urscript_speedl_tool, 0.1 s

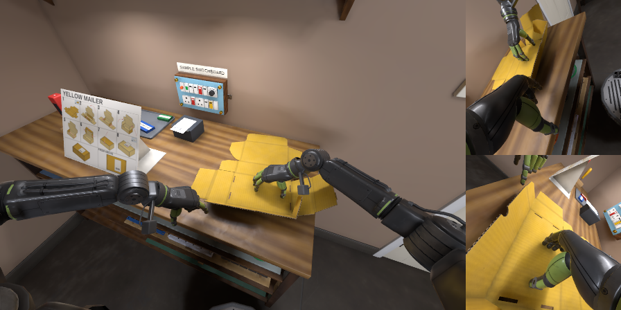R 137 572 403, -1 100 2, -94 -1 34, 82, tips 15 -3 124, 21 95 126, 4 94 125, -13 96 122, -28 97 106. L -136 550 290, -1 100 1, -92 0 -40, 61, tips 15 5 124, 15 -99 125, 6 -44 74, -10 -40 66, -21 -39 60. Base. Head 12 43. Camera 588, 0 69 73, 100 0 0

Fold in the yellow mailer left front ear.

speedl(in_tool([0.000, 0.000, 0.000, 0.00, 0.00, 0.00]), a=5) # right
rq_move(77) # right
set_thumb([0.001, 0.013, 0.001]) # right
set_index([0.000, 0.000, 0.000]) # right
set_middle([0.000, 0.000, 0.000]) # right
set_ring([0.000, 0.000, 0.000]) # right
set_little([0.000, 0.000, 0.000]) # right
speedl(in_tool([-0.076, -0.049, 0.016, 0.00, 0.00, 0.00]), a=5) # left
rq_move(93) # left
set_thumb([0.000, 0.000, 0.000]) # left
set_index([0.000, 0.000, 0.000]) # left
set_middle([0.000, 0.000, 0.000]) # left
set_ring([0.000, 0.000, 0.000]) # left
set_little([0.000, 0.000, 0.000]) # left
set_base([0.000, 0.000, 0.00])
set_head([0.00, 0.00])
